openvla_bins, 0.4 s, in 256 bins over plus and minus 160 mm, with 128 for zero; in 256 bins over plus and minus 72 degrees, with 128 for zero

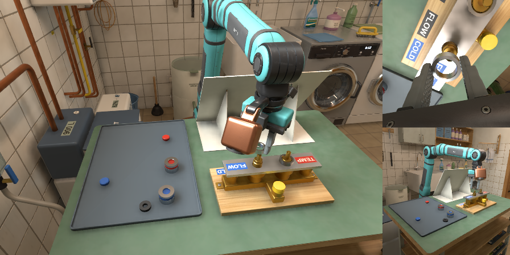R 179 47 629, -1 81 58, 77 37 -51, 36. Base. Camera 1392, 0 -82 -58

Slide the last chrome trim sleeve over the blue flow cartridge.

128 129 128 128 128 128 71 128 128 128
